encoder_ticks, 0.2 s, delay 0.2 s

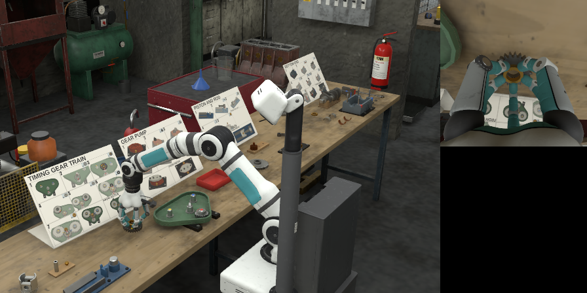R joints -7 39 82 0 54 -37, 698 83 73, 8 1 -100, 72 69 6, 31, tips 0 -25 145, 23 -7 145, 13 19 145, -14 18 144, -23 -7 145. Torso joints 627. Base. Camera -710 1381 1247, 55 -73 -41, -80 -60 0
1965,2497,2978,2051,2664,1629,31,0,-25,145,23,-7,145,13,19,145,-14,18,144,-23,-7,145,627,0,0,2048

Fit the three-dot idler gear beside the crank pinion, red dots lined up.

1989,2362,3135,2050,2501,1743,16,0,-3,132,-8,1,124,-4,-6,125,3,-4,126,6,1,125,627,0,0,2048
